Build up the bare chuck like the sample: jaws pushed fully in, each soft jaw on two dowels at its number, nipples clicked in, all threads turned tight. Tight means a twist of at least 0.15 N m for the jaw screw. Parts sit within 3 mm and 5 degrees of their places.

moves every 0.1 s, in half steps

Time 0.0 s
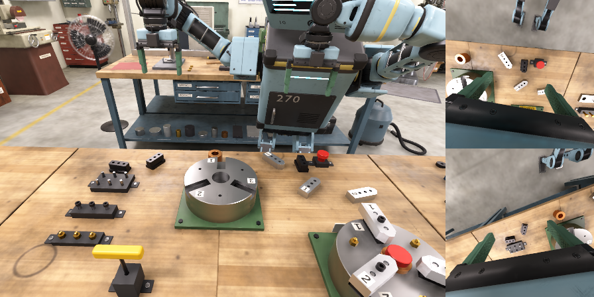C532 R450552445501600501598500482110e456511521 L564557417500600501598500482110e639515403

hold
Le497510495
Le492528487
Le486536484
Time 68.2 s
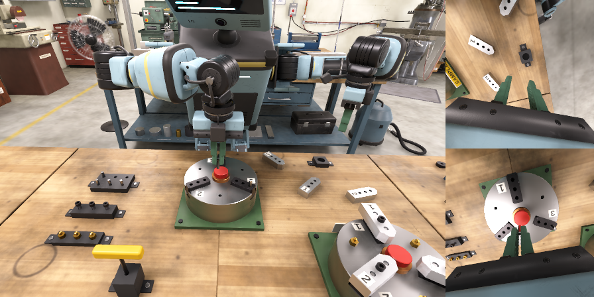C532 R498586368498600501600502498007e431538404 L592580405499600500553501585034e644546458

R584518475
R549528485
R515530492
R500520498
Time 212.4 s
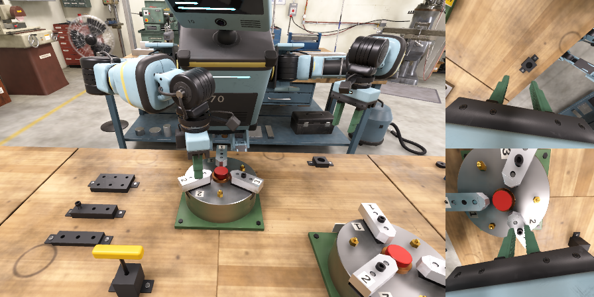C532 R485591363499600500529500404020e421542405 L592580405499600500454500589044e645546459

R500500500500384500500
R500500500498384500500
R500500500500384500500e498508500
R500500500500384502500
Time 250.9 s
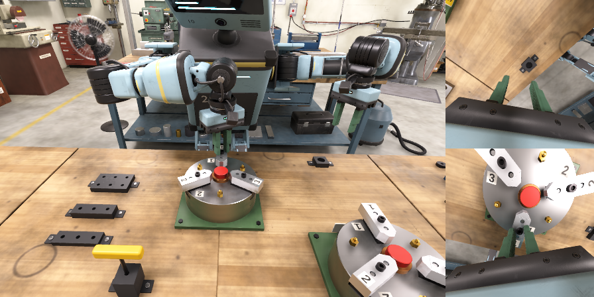C532 R500591388499600499418499443019e425547404 L593580405499600500454500589044e645546459

R500500500500434500500
R500500500500478500481
hold
R500500500500500500500
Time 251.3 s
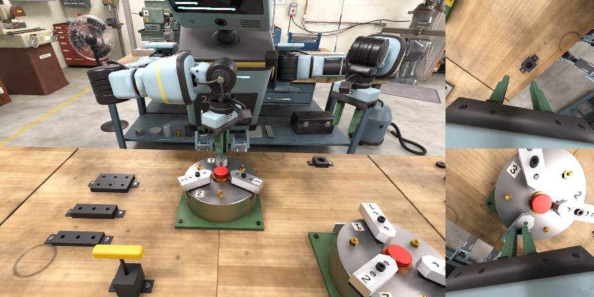C532 R500591388499600499439499421012e425547404 L593580405499600500454500589044e645546459

hold
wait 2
R500500500500550500500
R500500500500598500500
R500500500500614500500e498488502
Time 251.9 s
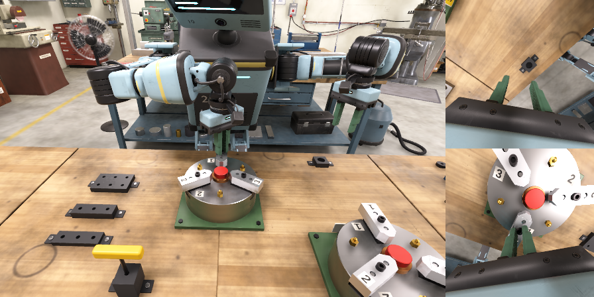C532 R500591388499600499414499449012e425547404 L592580405499600500454500589044e645546459

R500500500500616500500
R500500500500616500500
R500500500500616500500
R500500500500616500500e498490502
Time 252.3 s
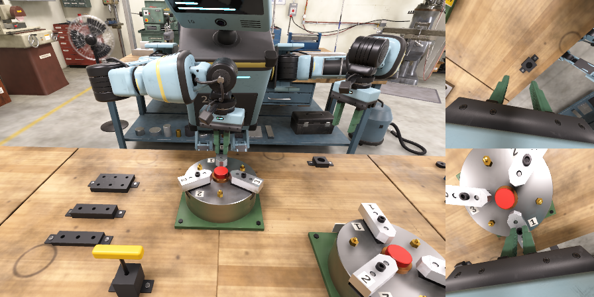C532 R500591388499600499403499523012e425545404 L593580405499600500454500589044e645546459

R500500500500616500500
R500500500500616500500e500486502
R500500500500616500500
R500500500500616500500
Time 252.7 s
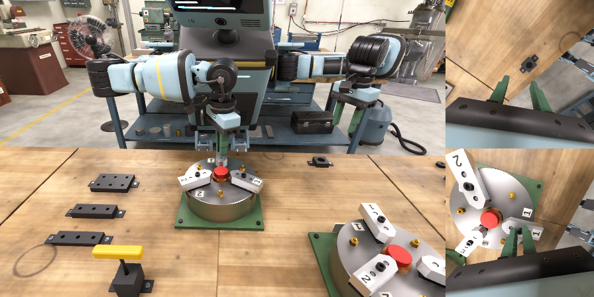C532 R500591388499600499467500594012e425543404 L592580405499600500454500589044e645545459

R500500500498616500500e498486502
R500500500498616500500
R500500498500616498500
R500500498500616498500e502488502
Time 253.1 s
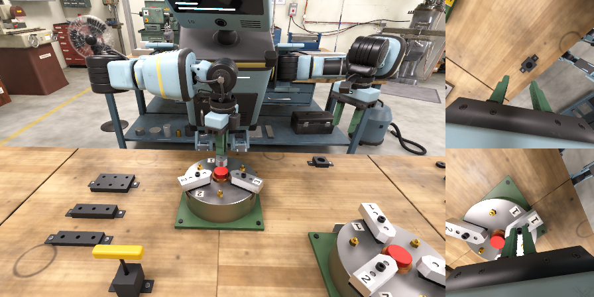C532 R500591388499600499552501585012e425541405 L593580405499600500454500589044e645546459

R500500498500618500500
R500500498500616500500e499482504
R500500498498616500500
R500500498498616500500
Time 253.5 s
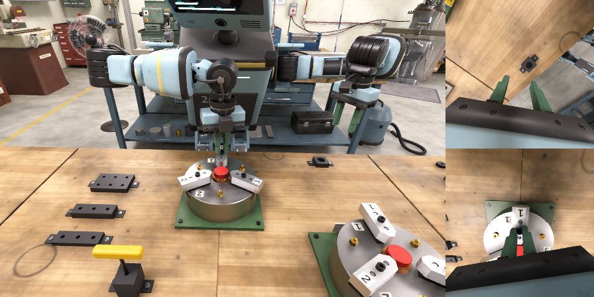C532 R500592388498600500599502513012e425537405 L593580405499600500454500589044e645546459

R500500498500616498500e499484504
R500500498500616498500
R500500498498616500500
R500500498498616500500e503480505
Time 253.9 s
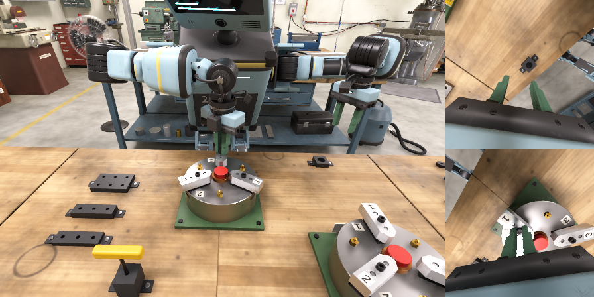C532 R500592388499600500573501431012e425534406 L593580405499600500454500589044e645546459

R500500498500608500510
R500500498500568500507
R500500500
hold
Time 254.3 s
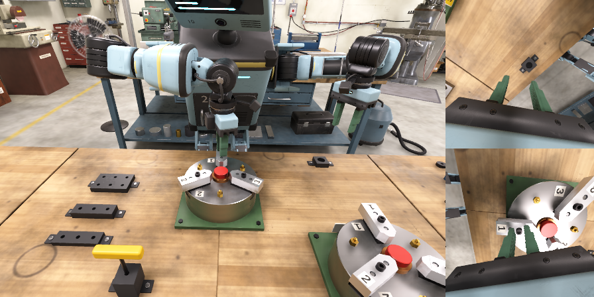C532 R500592387499600500529500404019e426532407 L592580405499600500454500589044e645546459

R500500500498492500500
R500500500500450500500
R500500500500406500500e498510498
R498500500500388500500
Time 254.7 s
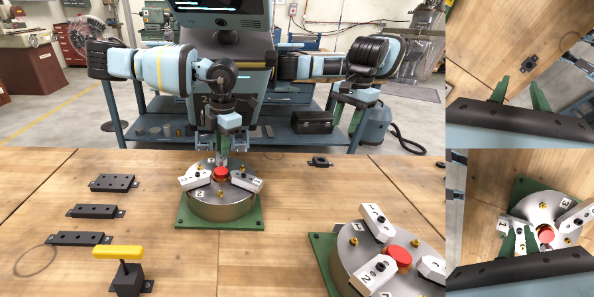C532 R500592388499600500553500415019e425533406 L593580405499600500454500589044e645546459

R500500500500384500500
R500500500500384500500e499518496
R500500500500384502500
R500502500500384502500e498512498
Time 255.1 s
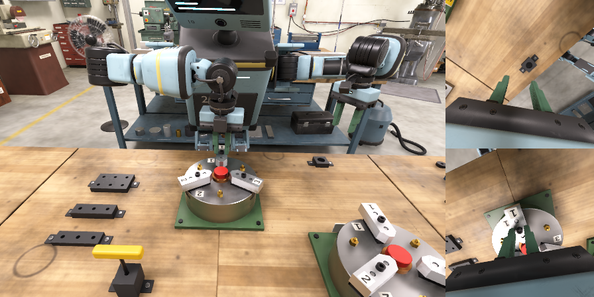C532 R500592387499600499600501497019e425537405 L592580405499600500454500589044e645546459

R500500500500384500500
R500500500500384500500
R500500500500384500500e500510498
R500500500500384502500
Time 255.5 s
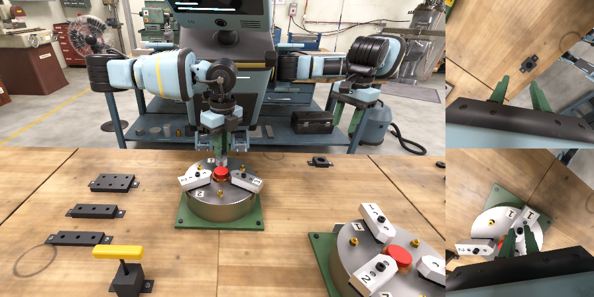C532 R500592387499600499565501576019e425540405 L592580405499600500454500589044e645546459

R500500500500384502500
R500502500500384500500e500510498
R500500500500384500500
R500500500500384500500
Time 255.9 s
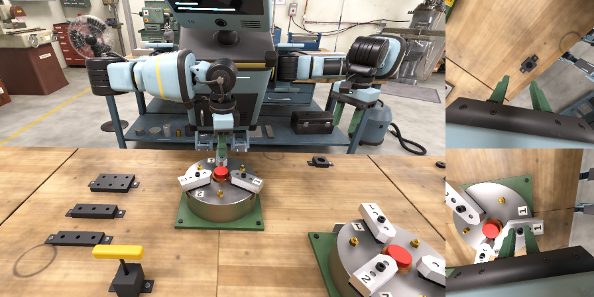C532 R500592387499600499482501598019e425542404 L592580405499600500454500589044e645546459

R502500500500384500500e502508498
R500500500500384502500
R500500500500384502500
R500502500500384500500e502510498
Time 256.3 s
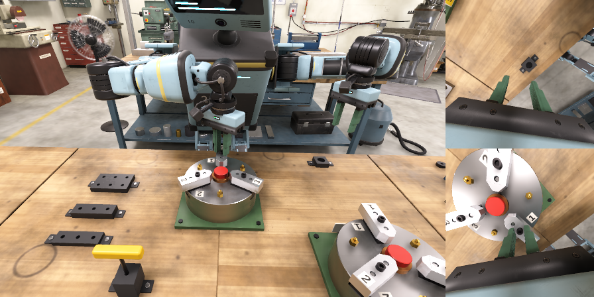C532 R500592388499600499412499548019e425545404 L593580405499600500454500589044e645546459

R500500500500384500500
R500500500500386500500
R500500500500384500500e498506500
R500500500500384500500
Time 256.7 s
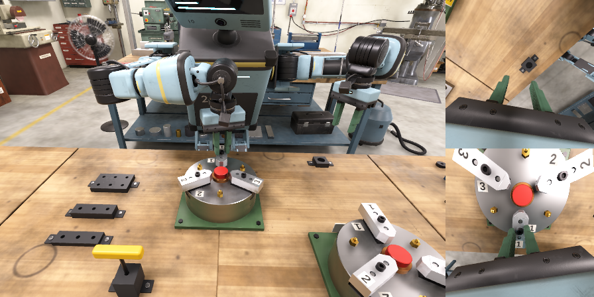C532 R500592388499600499407499462019e425547404 L592580405499600500454500589044e645546459

R500500500500392500500
R500502500500432500500
R500500500500478500481
hold
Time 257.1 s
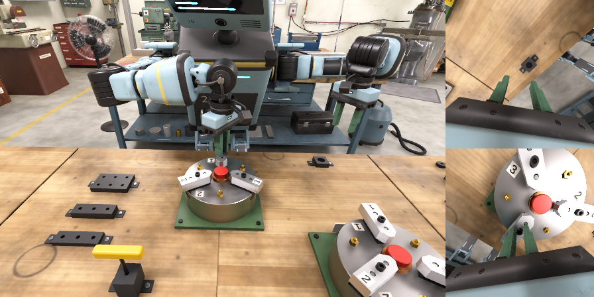C532 R500592388499600499439499421013e426548404 L593580405499600500454500589044e645546459

hold
R500500500500500500500
hold
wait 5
R498500500500550500500e496492501
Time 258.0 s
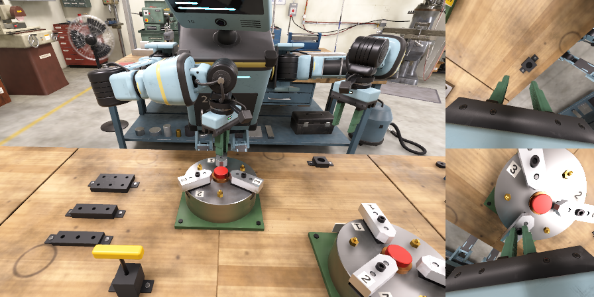C532 R500592388499600499439499421012e426548404 L593580405499600500454500589044e645546459

R498500500500598500500
R500500500500614500500e498488502
R500500500500616500500
R500500500500616500500
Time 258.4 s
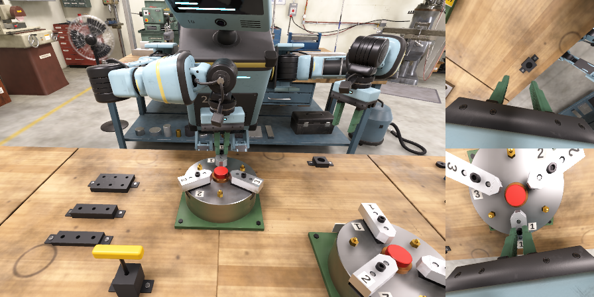C532 R500592388499600499400499501012e425546404 L592580405499600500454500589044e645546459

R500500500500616500500e498490502
R500500500498616500500
R500500500498616500500
R500500500500616498500e498490502
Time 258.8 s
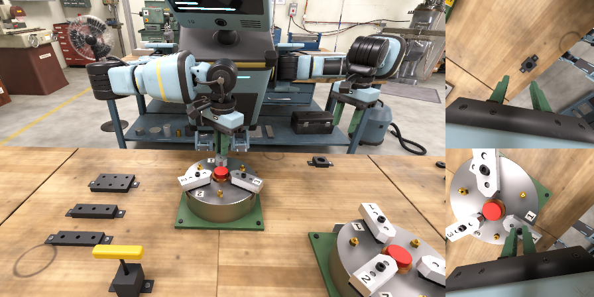C532 R500592388499600499430500571012e425544404 L592580405499600500454500589044e645546459

R500500500500616498500
R500500500500616500500
R500500498500616500500e500486502
R500500498500616500500
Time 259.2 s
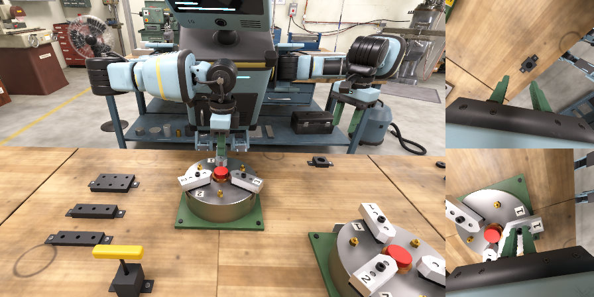C532 R500592388499600499521501598012e425542404 L592580405499600500454500589044e645546459

R500500498500616500500
R500500498498616500500e497486504
R500500498498618500500
R500500498500616500500
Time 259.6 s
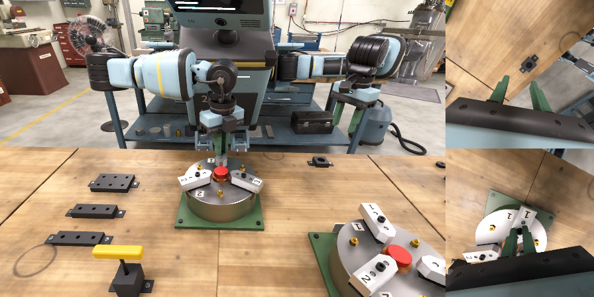C532 R500592388498600499590502545012e425539405 L592580405499600500454500589044e645546459

R500500498500616500500e497486504
R500500498500616500500
R500500498498616500500e501480504
R500500498498616500500
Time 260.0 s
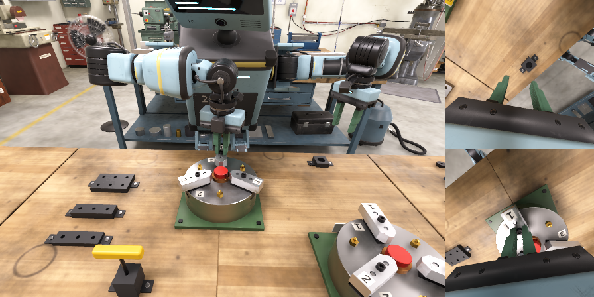C532 R500592388498600500591501459012e425536406 L592580405499600500454500589044e645546459

R500500498500616498500
R500500498500616498500e497482506
R500500498498608500510
R500500498498568500507
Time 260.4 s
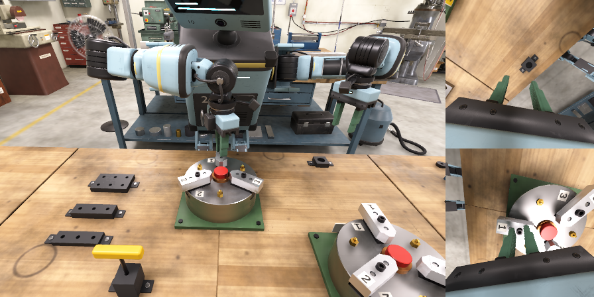C532 R500592388499600500538500408018e425533406 L593580405499600500454500589044e645546459

hold
R498500500500502500500
R500500500500492500500
R500500500500450500500
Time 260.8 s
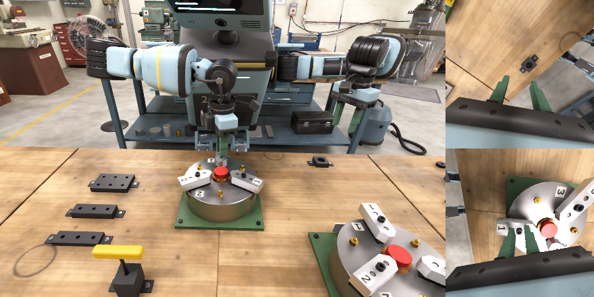C532 R500592387499600499536500407019e425532407 L593580405499600500454500589044e645546459

R500500500500406502500e503510496
R500500500500388502500
R500500500500384500500
R498502500500384500500e501516496
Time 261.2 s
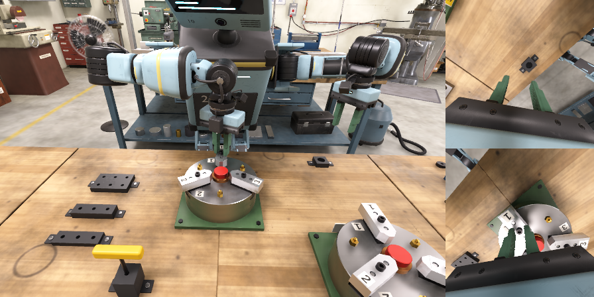C532 R500592387499600499594501465019e425536406 L593580405499600500454500589044e645546459

R500500500500384500500
R502500500500384502500
R500500500500384502500e498512498
R500500500500384500500
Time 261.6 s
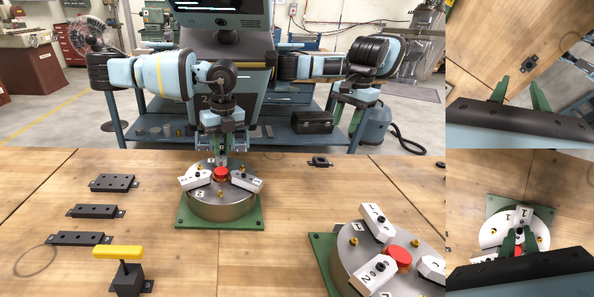C532 R500592387499600499591502541019e425539405 L593580405499600500453500589044e645546459

R500500500500384500500
R500502500500384502500e500510498
R500500500500384502500
R500500502500384502500
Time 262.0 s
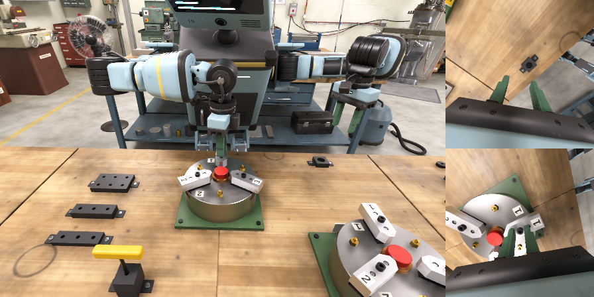C532 R500592387499600499515501599019e425542404 L593580405499600500454500589044e645546459

R500500500500384500500e502506498
R500500500500384500500
R500500500500384500500
R500500500500384500500e502508498
